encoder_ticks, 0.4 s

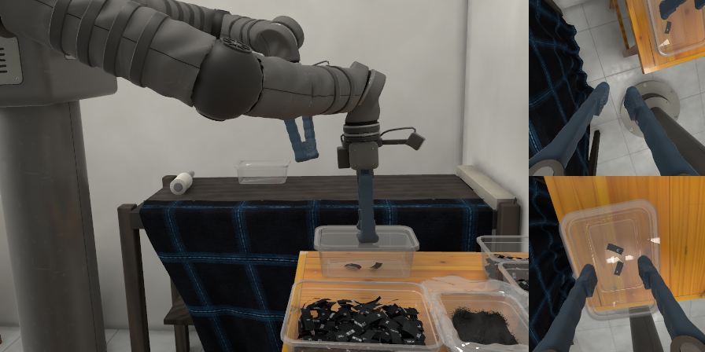R joints 64 5 -78 65 92 -103 94, 583 20 79, 5 0 -100, -7 -100 0, 61. L joints 80 57 -94 121 -131 83 12, 478 213 187, 19 -15 -97, -49 -87 3, 23. Camera 465 -918 374, -7 98 -20, 100 6 -4
2773,2109,1158,2792,3099,872,3122,61,2962,2699,982,3420,557,2995,2190,23

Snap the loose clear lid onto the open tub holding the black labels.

2800,2131,1158,2860,3148,821,3185,100,2963,2699,982,3420,557,2995,2190,23
